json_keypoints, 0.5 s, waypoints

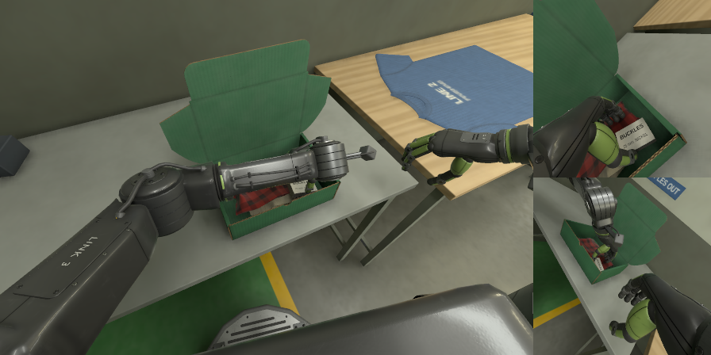R 337 -421 169, 12 12 -99, 75 64 17, 44, tips 15 17 124, 21 77 125, 4 77 125, -13 77 121, -28 79 110. L 451 -196 65, 1 0 -100, -100 -4 -1, 61, tips 15 -8 124, 21 -84 126, 4 -83 125, -12 -84 122, -28 -85 110. Base. Head -12 53. Camera 94 -20 586, 58 -12 -80, -21 -98 0
{"right": {"points": [322.5, -434.8, 286.7, 313.2, -441.3, 163.0, 361.6, -400.4, 174.0], "thumb": [14.7, 17.3, 124.3], "index": [20.6, 76.6, 125.4], "middle": [4.1, 76.6, 124.9], "ring": [-12.8, 76.8, 121.3], "little": [-27.6, 78.9, 109.6]}, "left": {"points": [449.5, -196.1, 185.2, 410.3, -197.6, 64.7, 491.3, -194.4, 65.6], "thumb": [15.1, -7.5, 124.4], "index": [21.0, -83.8, 125.8], "middle": [4.4, -83.3, 125.0], "ring": [-12.0, -84.2, 122.0], "little": [-27.8, -85.0, 109.6]}, "base": [0.0, 0.0, 0.000], "head": [-0.209, 0.932]}

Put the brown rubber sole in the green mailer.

{"right": {"points": [322.3, -435.0, 286.7, 313.1, -441.6, 163.0, 361.4, -400.6, 173.9], "thumb": [14.8, 17.2, 124.3], "index": [20.5, 76.8, 125.4], "ring": [-12.7, 76.9, 121.2], "little": [-27.5, 79.0, 109.6]}, "left": {"points": [449.0, -196.6, 252.5, 410.4, -197.9, 132.0, 490.3, -194.8, 132.9], "thumb": [15.1, -9.4, 124.4], "index": [21.0, -84.7, 125.8], "middle": [4.4, -84.4, 125.0], "ring": [-11.9, -85.1, 122.0], "little": [-27.6, -86.0, 109.4]}, "base": [0.0, 0.1, 0.000]}
